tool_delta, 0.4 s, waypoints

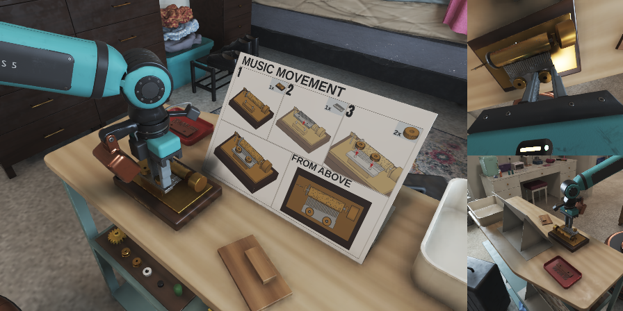R -149 464 507, 0 100 0, 71 0 -71, 24. Camera 1304, 1 62 78, 100 -1 0

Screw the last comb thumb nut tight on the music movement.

R500500499500500513477
